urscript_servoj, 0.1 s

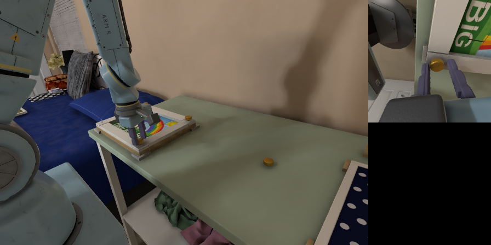R joints -4 26 19 144 -39 16 -60, 348 106 56, 0 0 -100, 93 37 0, 30. Torso joints 473. Base. Camera 106 -381 341, 60 67 -42, 71 -70 -10
servoj([-0.0744, 0.4461, 0.3289, 2.5098, -0.6825, 0.2878, -1.0506])
rq_move(148)
set_torso([0.473])
set_base([0.000, 0.000, 0.0000])

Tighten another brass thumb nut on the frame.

servoj([0.0497, 0.4665, 0.4516, 2.5050, -0.8537, 0.3324, -1.4073])
